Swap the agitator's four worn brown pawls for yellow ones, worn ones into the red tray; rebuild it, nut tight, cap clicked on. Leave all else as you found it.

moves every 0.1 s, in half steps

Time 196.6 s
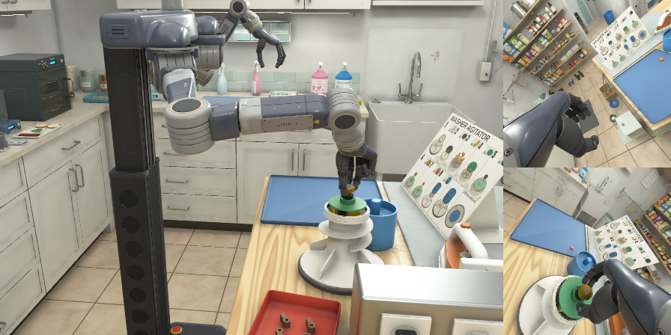C520 R556603502500600500543500590035t514522624i523572625m506573625r490540565l478539559e472559475 L517558696500600500401500511040t515481624i521426625m504425625r488425622l473423609e449569719

R500498500500398500500e601462534
R498498500500400500500t501504500i500496500m500496500
R498498500500416500500
R498498500498438500500i500496500m500496500
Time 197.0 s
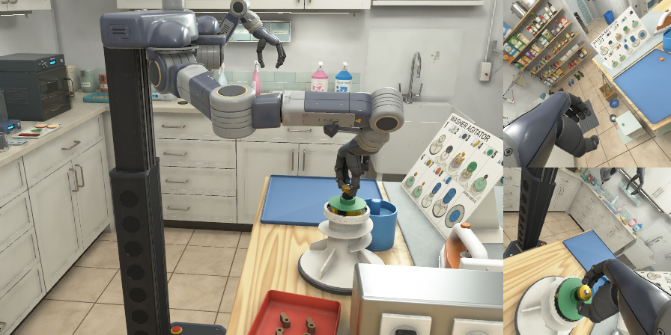C520 R557603502500600501473499596030t515524624i523569625m506570625r490540566l478539559e492553483 L517558696500600500401500511040t515481624i521426625m504425625r488425622l473423609e449569719

R496500498498466500500t500503500i500496500m500496500
Rt500503500i500496500m500496500
Rt500499500i500501500m500501500
R498498500498500500500t501505499i500498499m500498499r500500499l501500499
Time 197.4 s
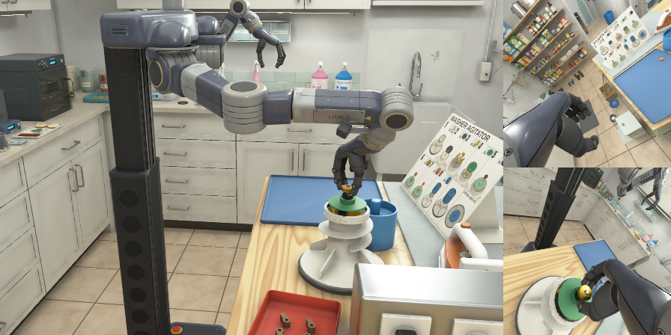C520 R556603502500600501459499591026t515526624i524566625m506567625r490540566l478539559e496552485 L517558697500600500401500511040t515481624i521426625m504425625r488425622l473423609e449569719

R498500500498506500500t501512497i499495498m500495498r500500497l501500497
R498500500500528500500t501516496i499492498m500493498e475498483
R498500500500554500500r500500497
R496500498500580500500t501515496i499493499m499493498r500500497l500500498
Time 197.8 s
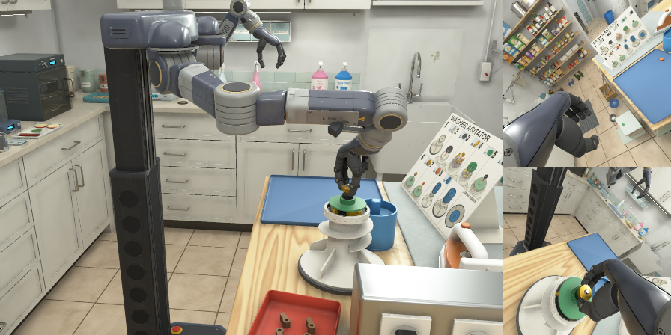C520 R557604502500600500479500598023t515528624i524566625m507566625r490540563l479539557e491553482 L517558696500600500401500511040t515481624i521426625m504425625r488425622l473423609e449569719

R496500498500596498500i499492498l500500498e406524456
R496500500500602498500r500500497l500501498
R496500500500602500500t502514496r500500497l501501498e403512470
R498500500500600500500
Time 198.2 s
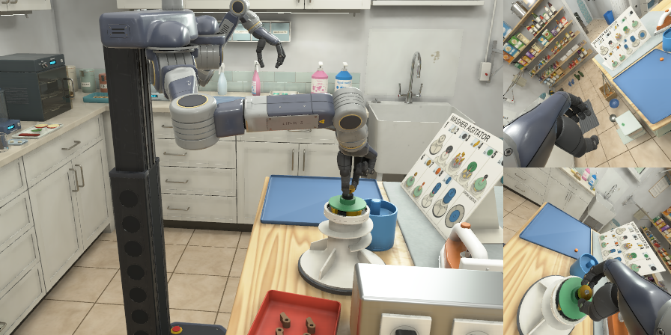C520 R556603502499600500552501586022t514528624i524565625m506566625r491540559l479540554e470557473 L517558696500600500401500510040t515481624i521426625m504425625r488425622l473423609e449569719

R498500500500598498500t503515496r500501498l500501498e429484483
R496500500500588498500
R496500500500578498500e470456491
R496500500500574500500r499501499l500501498e486462495
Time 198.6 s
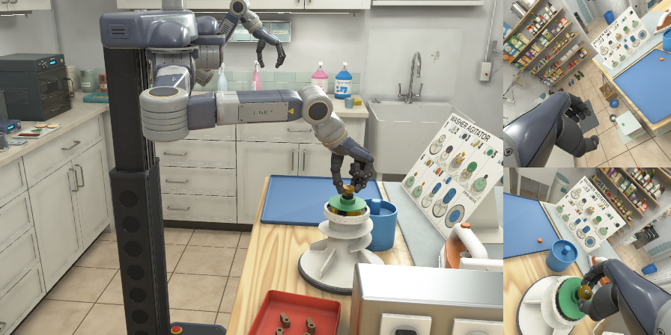C520 R556603503500600500594500535022t514528624i524565625m506566625r491541557l479541552e458551470 L517558696500600500401500510040t515481624i521426625m504425625r488425622l473423609e449569719

R496502500500574500500e496510500
R496502500500576500500e512550508
R496500500500580500500t503514496m500492497r500501499
R496500500498588502500
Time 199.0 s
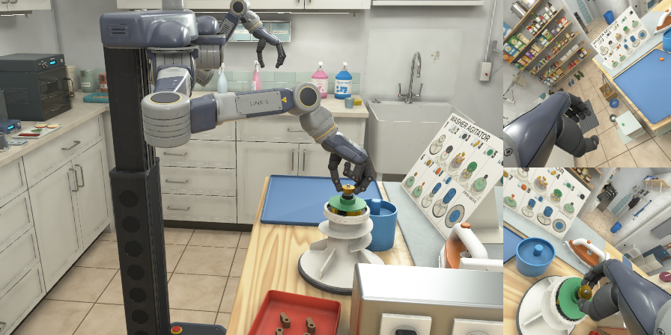C520 R556603503501600501598500478022t514529624i524566625m506566625r490542557l478542551e460556471 L517558696500600500401500511040t515481624i521426625m504425625r488425622l473423609e449569719

R498500500498594502500
R498500500498600502500
R498500500498598500500t501508498i499495499m500495498e595510532
R498500500498582500500t500502500i500499500m500499500
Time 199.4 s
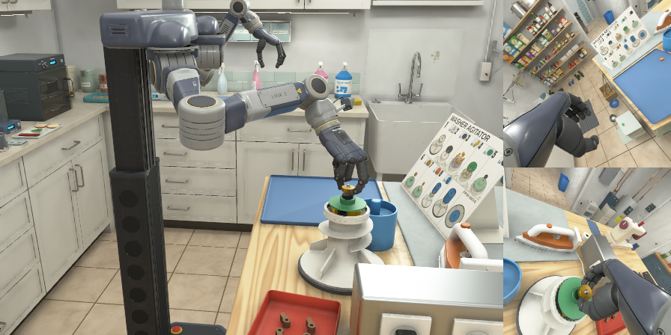C520 R556604503501600500559500419023t515528624i524566625m506566625r490542556l478542551e477558476 L517558696500600500401500511040t515481624i521426625m504425625r488425622l473423609e449569719

R496500500498558502500t500499500i500501500m500501500
R496500500500530504500t500498500i500503500m500503500
R496500500500500502500t501497500i500504500m500504500
R496500498500468502500t501497500i500504500e475488485
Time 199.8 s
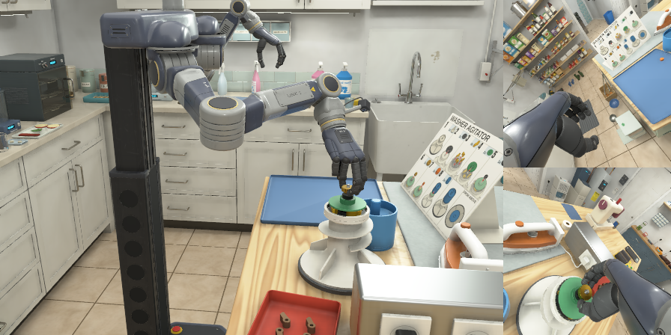C520 R557604503501600500538500407028t515526624i524569625m506569625r490542556l478542551e484559479 L517558697500600500401500511040t515481624i521426625m504425625r488425622l473423609e449569719

R496500498500440502500t500497500i500502500r500500501l500500501
R494498498500416500500t500497500i500502500m500501500r500500503l500498504
R496500498500402500500m500501500r500499504l500499503e409492470
R496500498500400500500r500498507l500499504
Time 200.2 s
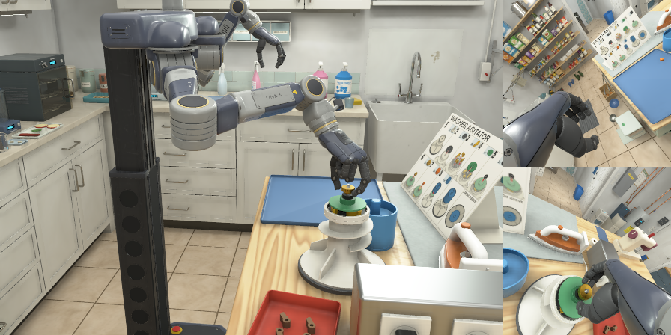C520 R556604503499600500583500444034t515522624i524572625m506571625r490542559l478541554e469557473 L517558696500600500401500511040t515481624i521426625m504425625r488425622l473423609e449569719

R496498498502404500500e427480483
R498498498502412498500r500500504l501498504
R500498498502418498500r500500502
R500498498502420500500r500500502l501499503
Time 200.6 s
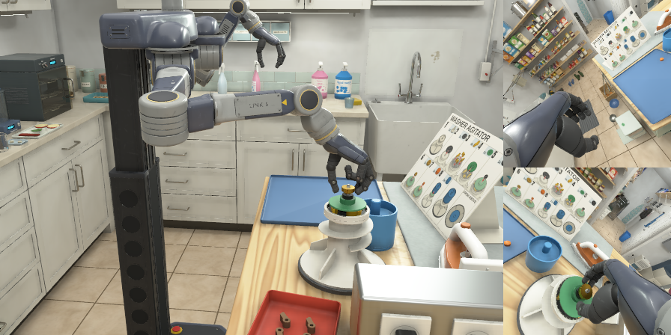C520 R556604503499600499600501508035t515522624i524572625m506572625r490540564l479539557e458555471 L517558696500600500401500510040t515481624i521426625m504425625r488425622l473423609e449569719

R500498498502422500500e508516504
R500500500502420498500
R498498498500412498500l500500501
R498498500500406500500e565510513
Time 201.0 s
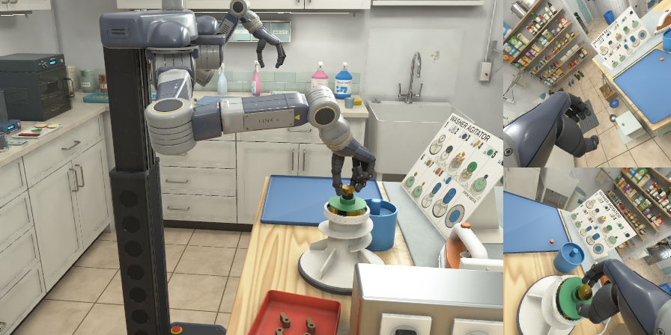C520 R556604502500600500576500565035t515522624i524572625m506572625r490540566l479539559e462560472 L517558696500600500401500511040t515481624i521426625m504425625r488425622l473423609e449569719

R500498500500400500500
R500498500500398500500e595486526
R500500500500398500500e599466532
R500498500500400500500t500502500i500497500m500497500
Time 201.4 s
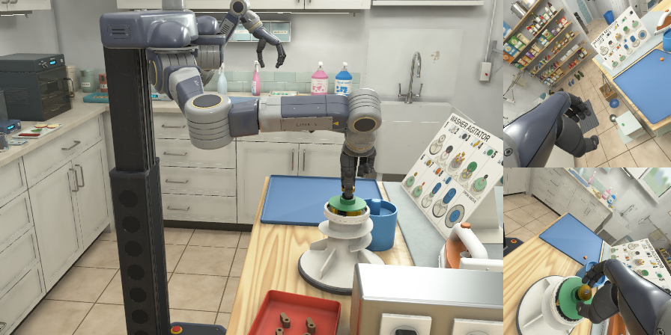C520 R556604502500600500510500600035t515522624i524572625m506572625r490540566l479539560e482556478 L517558696500600500401500511040t515481624i521426625m504425625r488425622l473423609e449569719

R498496500500412500500t500504500i500496500m500495500
R498498500498432500500i500496500e570478541
R496500500498460500500t500503500i500496500m500495500
R496498500t500503500i500496500m500496500
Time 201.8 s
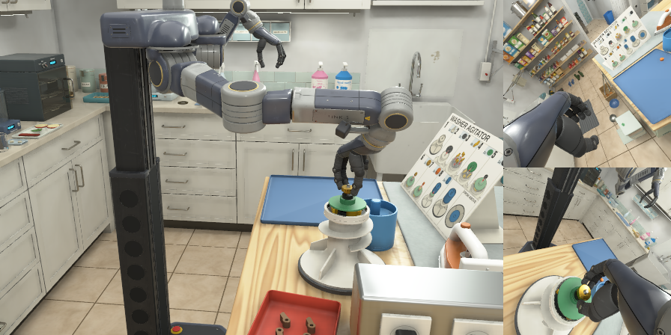C520 R557604503500600501460499591027t515525624i524568625m506567625r490540566l479539560e496552485 L517558697500600500401500511040t515481624i521426625m504425625r488425622l473423609e449569719

Rt500499500i499500500m501500500
Rt501506499i499498500m500498499r500500499l500500499
R498500498t501512497i499496498m500495497r500500497l500500497
Rt502516496i499493498m499492497l501500497
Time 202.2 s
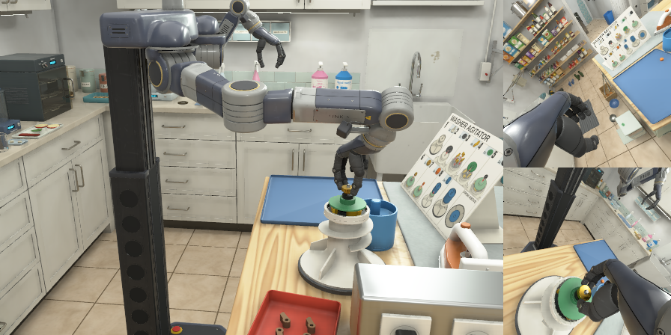C520 R557604502500600500459500591024t515527624i523566625m506566625r490540565l479539559e496552486 L517558696500600500401500511040t515481624i521426625m504425625r488425622l473423609e449569719

R496500500500512500500t501514496r500500497
R496500500500536500500t501515496i499492498m500491497r500500497l501501497
R496500498500562500500e442512464
R496500498500586500500r500500497
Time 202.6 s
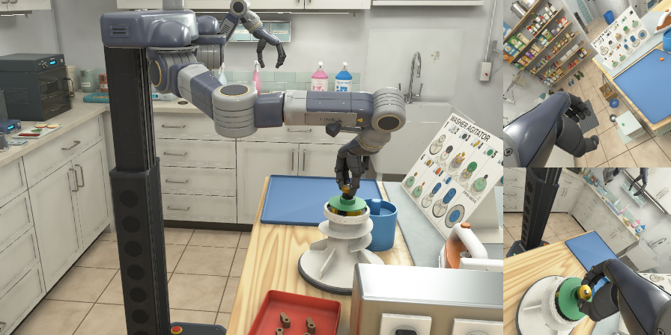C520 R557604502500600500484500599023t515528624i523565625m506565625r490540561l479540555e489554481 L517558697500600500401500511040t515481624i521426625m504425625r488425622l473423609e449569719

R496500498498598500500r500500497l500500498
R496500498500602498500e400518464
R496500498500602498500
R496500498500600498500r500501498l500501498e417496479
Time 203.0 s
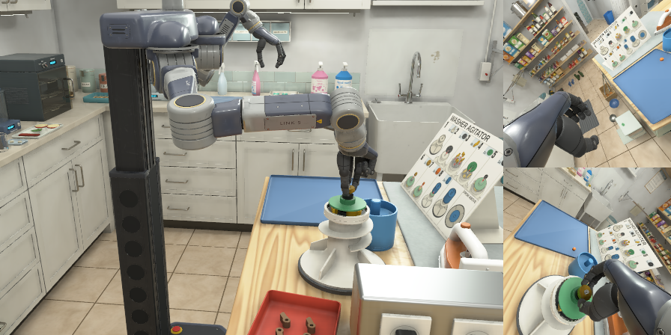C520 R556604502500600499556501583022t514528624i523565625m506565625r490540558l479540553e469557473 L517558696500600500401500510040t515481624i521426625m504425625r488425622l473423609e449569719

R496500500500596498500
R496500500500588498500e451466488
R494502500500580500500t503515496r499501499l500501499
R494502500500576500500e488498498
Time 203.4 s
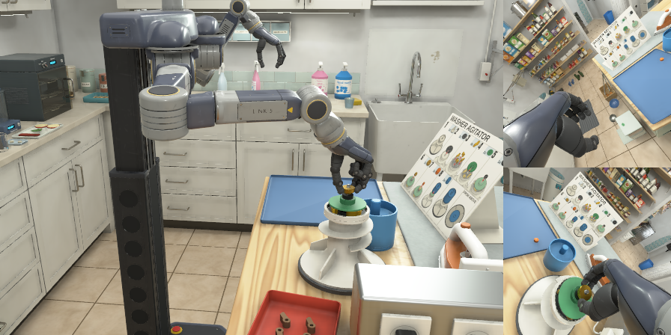C520 R556604502500600500595500530022t514528624i523565625m506566625r490541557l479541551e458551470 L517558696500600500401500510040t515481624i521426625m504425625r488425622l473423609e449569719

R496500502500576500500e502546506
R496500500500580500500r500502499
R496500500498586500500
R496502502498592500500
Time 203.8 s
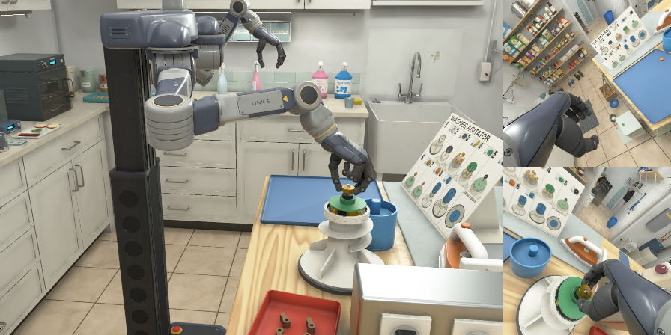C520 R556604502500600501595500470022t515528624i523566625m506566625r490543556l478542551e462557472 L517558696500600500401500511040t515481624i521426625m504425625r488425622l473423609e449569719

R496500502498598500500
R498500502498600500500t501512497i499493499m499493498
R498500502498588502500t500505499i500497499m500497499e591506534
R498500502498572502500t500499500i500501500m500501500
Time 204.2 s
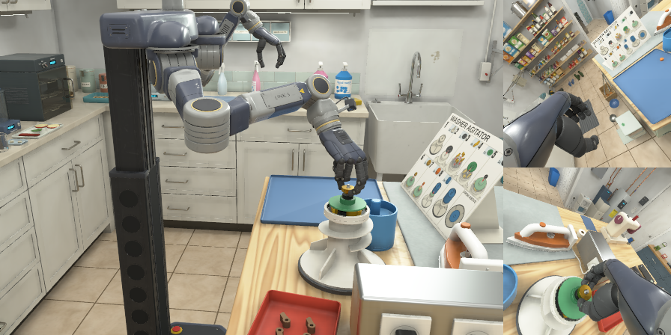C520 R556604503501600501553500415023t515528624i524566625m506566625r490543556l478542551e479559477 L517558696500600500401500511040t515481624i521426625m504425625r488425622l473423609e449569719

R496500500498544502500t500498500i500502500m501502500
R496500500t501497500i500503500m500503500
R496500500500482500500t501496500i500504500m500503500
R496500500500452500500e459490478
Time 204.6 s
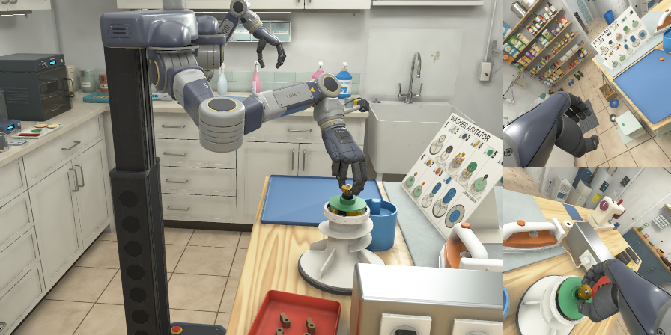C520 R556604503500600500541500409030t515525624i524569625m507570625r490543556l478542551e483560479 L517558697500600500401500511040t515481624i521426625m504425625r488425622l473423609e449569719

R496500496500428500500i500501500
R496500498500410500500i500501500m500502500r500499502l500499501e417490469
R496498498500400500500t500499500r500498506l500498505
R496498498500400500500r500498505l500498504e417484479
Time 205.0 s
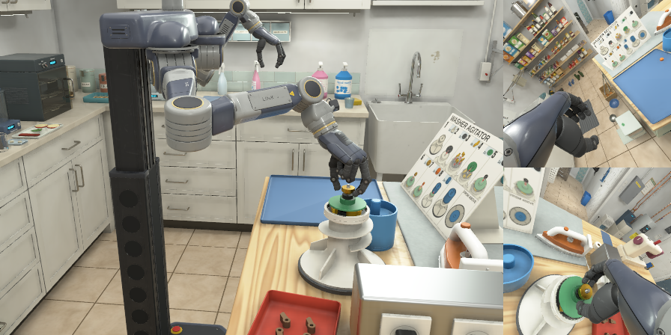C520 R556604503499600499588500452034t515523624i524571625m506572625r490542558l478541552e466558473 L517558696500600500401500510040t515481624i521426625m504425625r488425622l473423609e449569719

R498498498502408500500t500499500r500497504l501499506e441474486
R500498498502416500500r500499505
R500498498502420498500l501500504
R500498498502420498500l500500502
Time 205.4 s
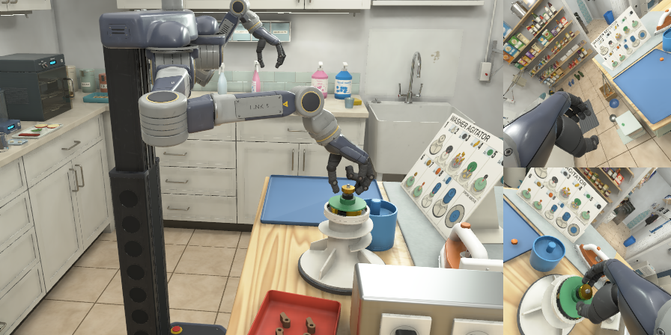C520 R556604503499600499599501516035t515522624i524572625m506572625r490540564l479540558e457555471 L517558696500600500401500511040t515481624i521426625m504425625r488425622l473423609e449569719

R500498498502422498500r500500502
R498498498502416500500r500500501
R498500498500408500500e557514512
R500498500500402500500
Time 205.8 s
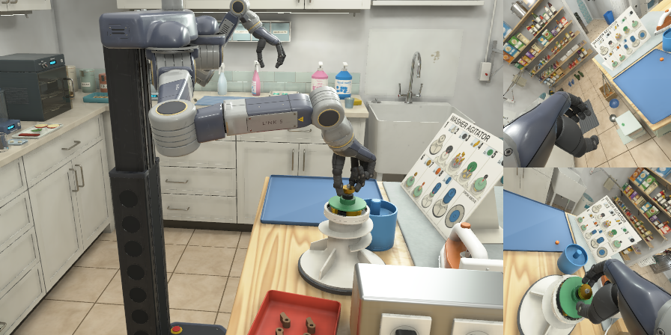C520 R556604502500600500570500572035t515522624i524572625m506572625r490540566l479539559e464560473 L517558696500600500401500511040t515481624i521426625m504425625r488425622l473423609e449569719

R500498500500400500500
R500500502500398500500e597472528
R500498500500398500500
R498496500500406500500t500504500i500496500m500495500e596466544
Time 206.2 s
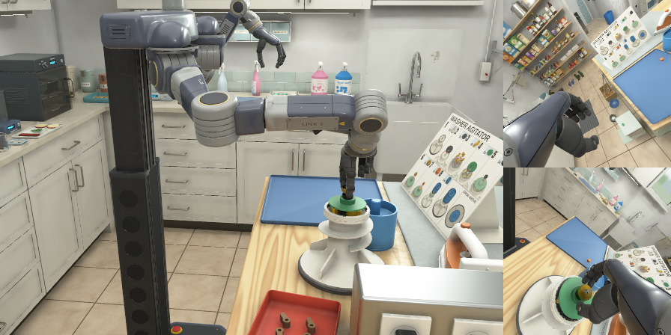C520 R556604502500600500500500600035t515522624i524572625m506572625r490540566l479539559e485556479 L517558696500600500401500511040t515481624i521426625m504425625r488425622l473423609e449569719

R498498502500422500500
R498498500498446500500i500496500m500495500
R496500498498474500500t500503501i500496500m500495500
Rt500499500i500501500m500499500
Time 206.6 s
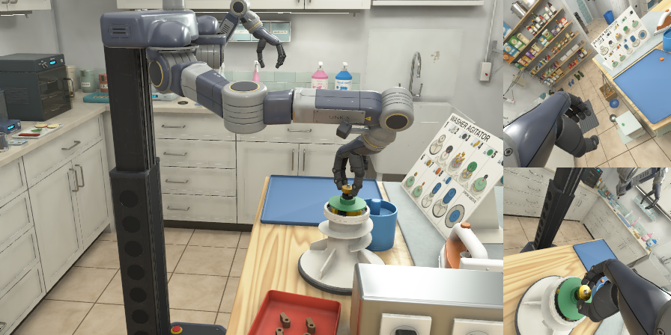C520 R557604502500600500459500591026t515525624i524567625m506567626r490540566l479539559e496552486 L517558697500600500401500511040t515481624i521426625m504425625r488425622l473423609e449569719

Rt500504499i500499500m500498499
Rt501510497i499496499m500495498r500500497l500500498
R498498500t501513496i499494498m500493497l501500497
R498498500500502500500t501512497r500500497
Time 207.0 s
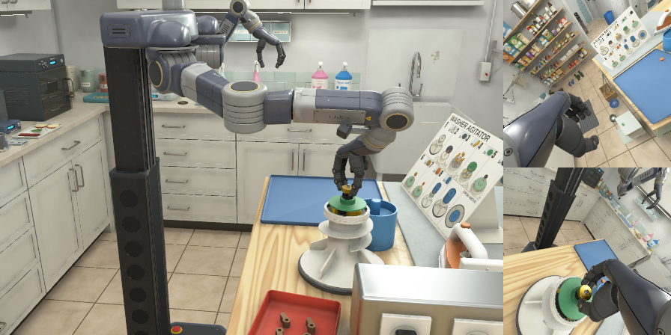C520 R557604502500600500459500591024t515527623i523566625m507566625r490540564l479539557e496552486 L517558696500600500401500510040t515481624i521426625m504425625r488425622l473423609e449569719

R498498500500522500500t501513497i499494498m499492497r500500497l501501498
R496498500500550498500r500500497l500500498e457512470
R496500498500576498500t501513497i499493499m499492497l500500498
R496500498500594500500t500509498i500495499m500494498r500500497l500500498e410520456
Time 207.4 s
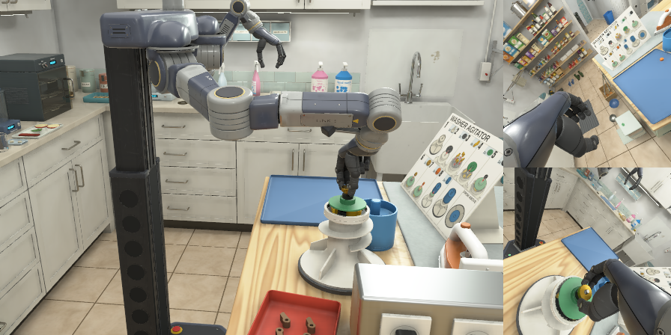C520 R556604502500600500493500600023t515528624i523566625m506566625r490540561l479540555e487555480 L517558696500600500401500511040t515481624i521426625m504425625r488425622l473423609e449569719

R496500500500600500500t501511498i500494499m500493498l500501498
R496500500500602500500t501512497m500492498r500501497l500501498e403514468
R496500500500602498500t502515496i499493498m500491497l500501498
R496500500500600498500l500501498e421488481
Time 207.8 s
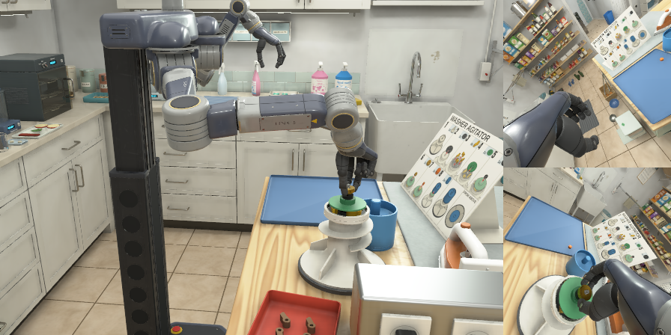C520 R556604502499600499564501577023t514528624i524565625m506566625r490540558l478541552e466558473 L517558696500600500401500510040t515481624i521426625m504425625r488425622l473423609e449569719

R496500500500590498500r499501499
R496500500500580498500
R496500500500578500500e480480495
R496502500500578500500r500502499e496518502
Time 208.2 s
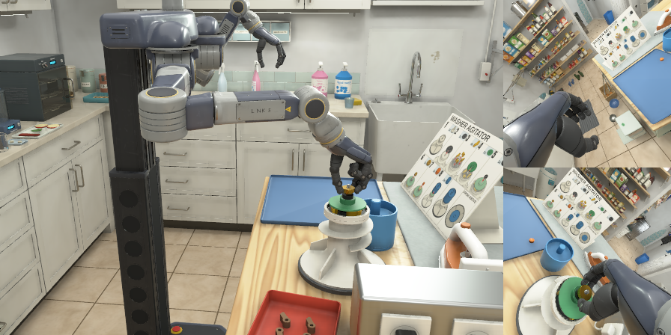C520 R556604502500600500597500523022t514528624i524565625m506566625r490541557l478542551e457553471 L517558696500600500401500510040t515481624i521426625m504425625r488425622l473423609e449569719

R496500500498578500500e512542508
R496500500498582500500
R496500500498588500500
R496500500498594502500
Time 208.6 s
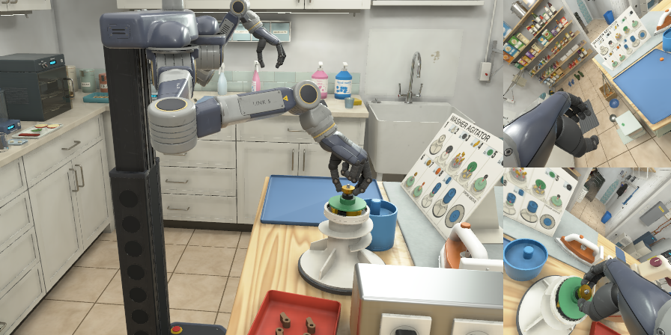C520 R556604503500600501592500462022t515528624i524566625m507566625r490543556l478542551e463559472 L517558696500600500401500511040t515481624i521426625m504425625r488425622l473423609e449569719

R498500500498600502500e595508526
R498500502498596500500t501508498i499496499m500494498
R498500502498582500500t500502500i500499500m500499500e581506533
R496500500498558502500t500499500i500501500m500501500
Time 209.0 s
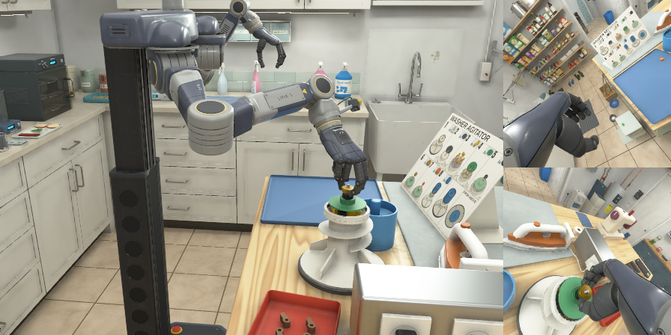C520 R556604503501600501547500412023t515528624i524566625m507567625r490543556l478542551e481561478 L517558696500600500401500511040t515481624i521426625m504425625r488425622l473423609e449569719

R496498500498528502500t500498500i500503500m500503500
R496500500498500502500t500497500i500504500m500503500
R496500498498468502500t500496500i500504500m500503500
R496500498500440500500e447490474
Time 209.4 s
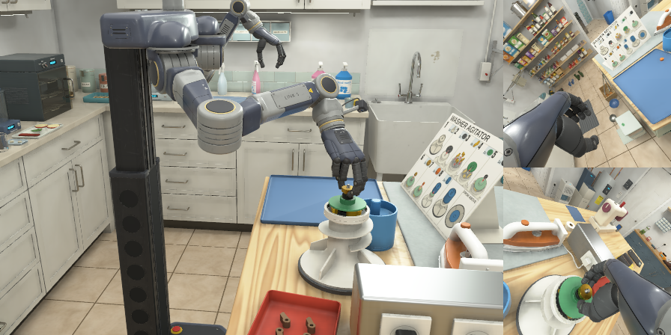C520 R556604503500600500546500411030t514525624i524570625m507570626r490543556l478542551e482561479 L517558697500600500401500511040t515481624i521426625m504425625r488425622l473423609e449569719

R496498498502416500500i500501500m500502500r500499502l500499501
R496500498500402500500t501498500r500499504l500499504e409492470
R496500498500398500500i499500500l500499503
R498498498502400500500i499501500r500499506l501499505e429476483
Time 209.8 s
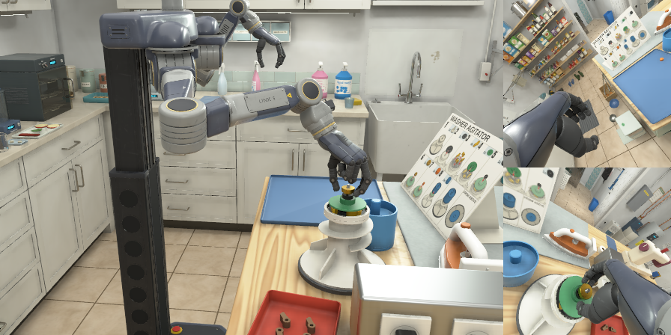C520 R556604503499600500592501461034t515522624i524571625m507572626r490542559l478541554e464559472 L517558696500600500401500511040t515481624i521426625m504425625r488425622l473423609e449569719

R500498498502410498500l500500503
R500498498502418498500r500500503l500500503
R500498498502420498500r500500502l500500502
R500498498502422498500r500500502
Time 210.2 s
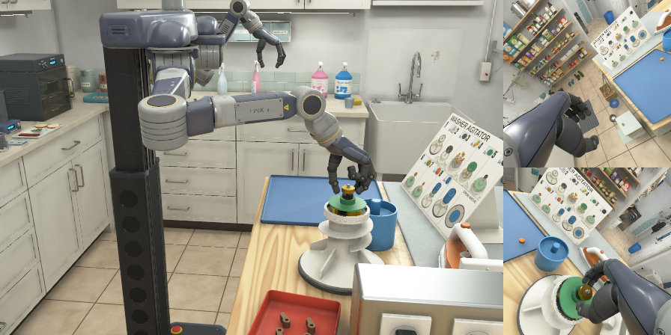C520 R556604503499600500597501525035t515522624i523572625m507572626r490541564l478540557e457557471 L517558696500600500401500511040t515481624i521426625m504425625r488425622l473423609e449569719

R498498498500420500500
R498498498500412500500l501500501e548514510
R500498500500404500500r500499501
R500500500500400500500l500499501e583494519
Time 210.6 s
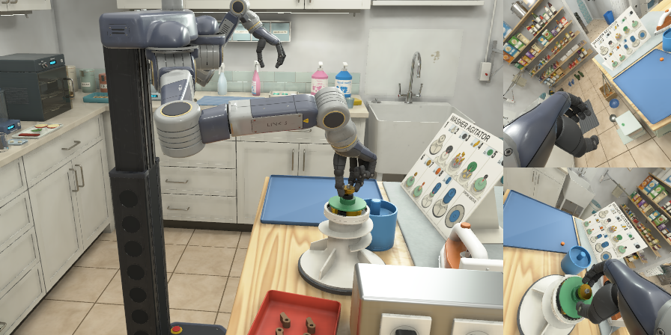C520 R556604502500600500561501579035t515522624i523572625m507572626r490541565l479540559e467561474 L517558696500600500401500511040t515481624i521426625m504425625r488425622l473423609e449569719

R498500500500398500500l500499501
R498498500500398500500e601464532
R500498500500400500500t500503500i500497500m500495499
R500496500500414500500t500504500i500496500m500494499
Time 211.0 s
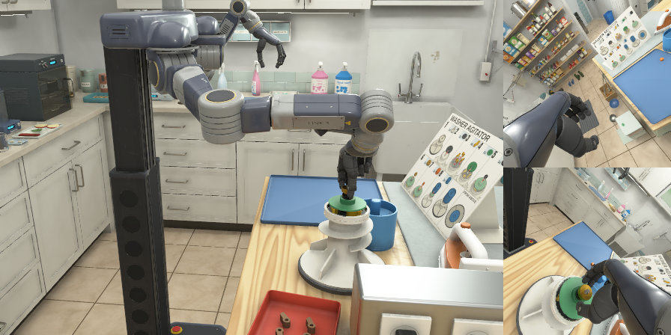C520 R556604502500600500489500599034t515522624i523572625m507572626r490540566l478539560e488555480 L517558696500600500401500511040t515481624i521426625m504425625r488425622l473423609e449569719

R498498502500434500500i500496500e566478539
R496498500498464500500t500503500i500496500m500495500
R496498498498488500500t500503500i500496500
Rt500498500i500496500m499500500
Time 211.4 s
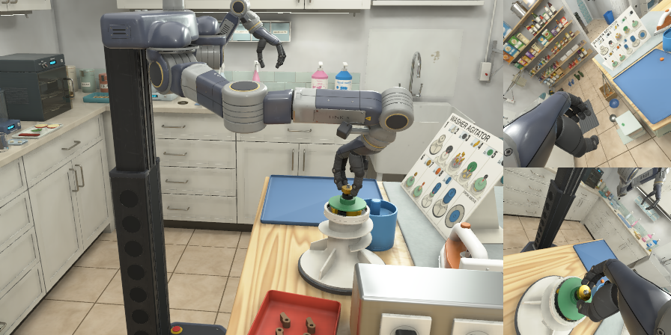C520 R557604503500600501459499591026t515525624i524567625m507566625r490540566l478539560e496552485 L517558697500600500401500511040t515481624i521426625m504425625r488425622l473423609e449569719

Rt500504499i500499500m499498499l500500499
Rt501510498i500497499m500496498r500500497l501500498
Rt501509498l501500497
R498500498t501509498i499496499m500495498r500500497
